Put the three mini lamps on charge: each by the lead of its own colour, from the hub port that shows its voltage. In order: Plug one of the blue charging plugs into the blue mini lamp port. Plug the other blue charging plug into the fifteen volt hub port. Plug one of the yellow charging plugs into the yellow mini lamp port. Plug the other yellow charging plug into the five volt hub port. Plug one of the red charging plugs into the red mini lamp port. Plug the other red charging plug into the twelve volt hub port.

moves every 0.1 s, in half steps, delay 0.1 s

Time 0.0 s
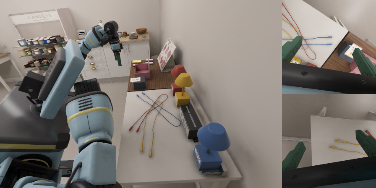C535 R447615340501600500468500595110e468577268 L449588469500600499467501594110e381569475

hold
B502500495
B506499481
B512498463
B517496448
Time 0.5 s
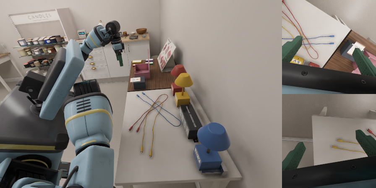C535 R449614335501600500473500596110e466577263 L457588465501600499472501596110e390569474

B520495439
B521495435
B520496437
B517497447
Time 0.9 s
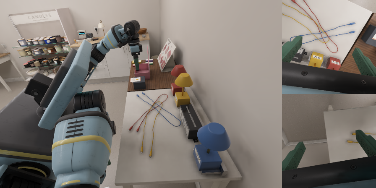C535 R456615319501600500492500600110e458577244 L488588444500600499490501600110e423569466

B513498461
B507499478
hold
hold
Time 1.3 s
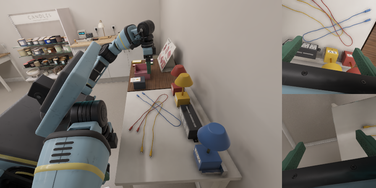C535 R457615312500600500500500600110e454577237 L499588434500600499498501600110e436569461

hold
hold
hold
hold
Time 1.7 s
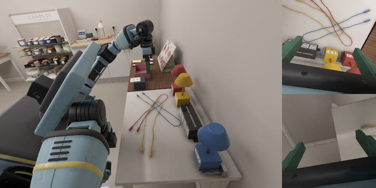C535 R457615312501600500499500600110e454577238 L499588435500600499498501600110e436569462

hold
L498510508501492498460
L496522518500484496460
L494536531500474496460e484532534
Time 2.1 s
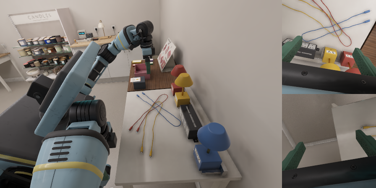C535 R457615312501600500499500600110e454577238 L498591436502600500492501600096e434570464

L493546539501466494460e481540540
L491552542501462494460
L491550542501462494460e475540539
L491550542503462493473e478544536
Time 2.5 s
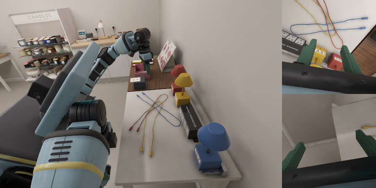C535 R457614312501600500499500600110e454577238 L496602446506600502463501593031e430579472

L492550540503462493500e478542532
L492550540503462495500e480544528
L492550540503462495500e479540525
L489550541505462494500
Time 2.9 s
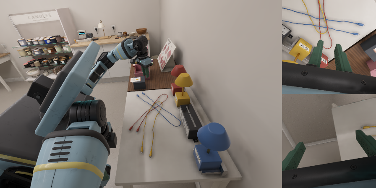C535 R457615312501600500499500600110e454577237 L495612454509599506441501581026e425588479

L490550540505464494500
L492550540504464495500
L492550540506462496500
L492550540506462496500
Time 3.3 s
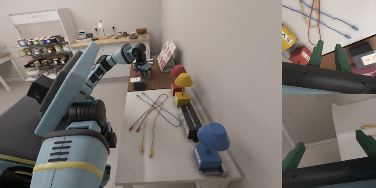C535 R457615312501600500499500600110e454577237 L493623463511599513421501561026e420594483

L492550540506462496500
L492552540506462496500
L492552540506462496500
L490550540505464498500
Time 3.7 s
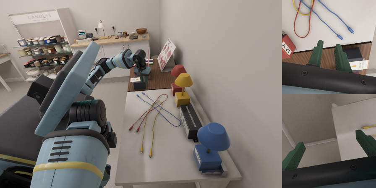C535 R457615312501600500499500600110e454577237 L490635472508598521406500533026e416599485

L490550540507464499500
L493550539507462499500
L493552539507462499500
L493552539507462499500
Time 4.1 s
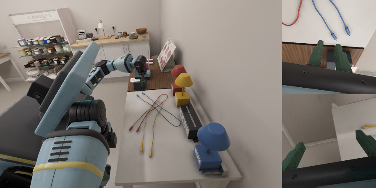C535 R457615312501600500499500600110e454577237 L489645480502596526400500509026e415603486

L491552538507462499500
L491552538507462499500e503504499
L491552538508464502500
L494548532506466501500
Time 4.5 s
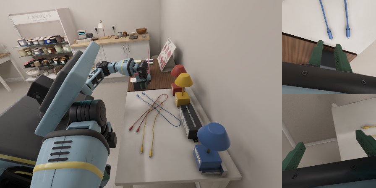C535 R457615312501600500499500600110e454577238 L487656488494595531402500481026e415605486

L493544528506470501500
L497534521504478500500
L498522513502486501500
L497510505502492501500
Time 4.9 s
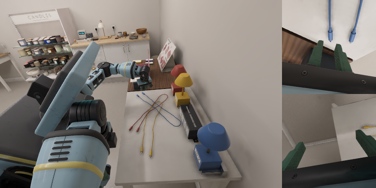C535 R457615312501600500499500600110e454577238 L486664493487594532407500464026e417606486

hold
L500500500
hold
L500502500
L499508502500494500500
L498514504500486500500
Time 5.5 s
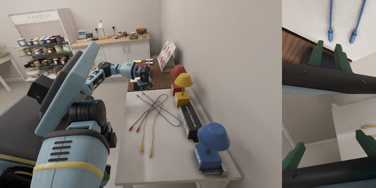C535 R457615312501600500499500600110e454577238 L486665493486594533408500461026e417606486

L498522504500478500500
L498530504500472500500
L499532502500476500500
L499528502498484499500
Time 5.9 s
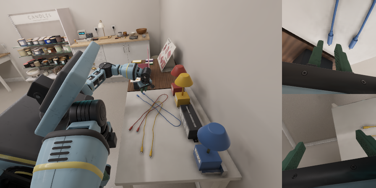C535 R457615312501600500499500600110e454577238 L485670494481593530415500447026e420607485

L497522501
L500516500500498500500
L500510500
L500506500
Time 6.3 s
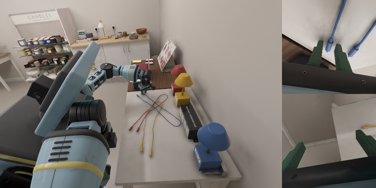C535 R457615312501600500499500600110e454577238 L485674494480594529418500443026e421608484

hold
hold
L500502500500500500474
hold
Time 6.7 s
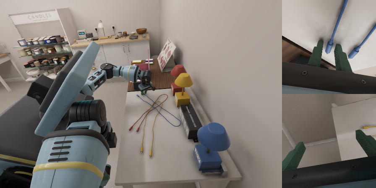C535 R457615312501600500499500600110e454577238 L485675494480594529418500443022e421609484

hold
hold
hold
hold
L503480495500504500500
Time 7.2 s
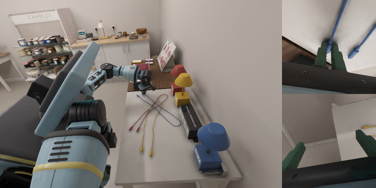C535 R457615312501600500499500600110e454577238 L485675494480594529418500443011e421609484

L506460483500508500500
L514446456500518500500
L522444431500530500500e515476492
L527450415502536501500e524472487
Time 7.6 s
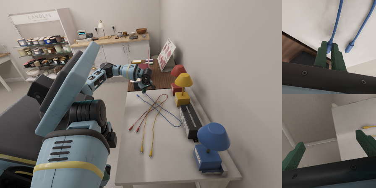C535 R457615312501600500499500600110e454577238 L487666487483594531413500451011e422605484

L528462407502536501500
L528474405499534502500
L531478402500534500500
L531484402500536500500
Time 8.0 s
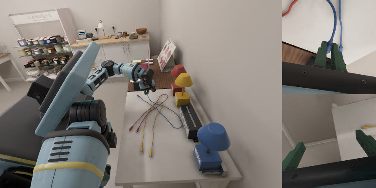C535 R457615312501600500499500600110e454577238 L493658468491593535403500476011e430601480

L532486400500536500500e549480468
L532488400499536502500e551476462
L532490400500536500500e553482459
L532492400500536500500e552486456
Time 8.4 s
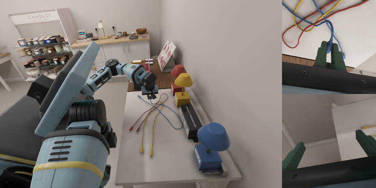C535 R457614312501600500499500600110e454577238 L500655446501593536400500503011e441597472

L532494400500536500500e552486451
L535496399500536500500e553484445
L535496399498536499500
L533498398498536499500
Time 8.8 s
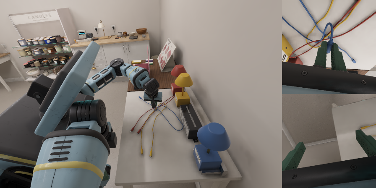C535 R457615312501600500499500600110e454577238 L508654424510593535404500529011e452594460

L533500398500536500500
L533500398500536500500
L533500398500536500500
L535500399500536500500e535492430
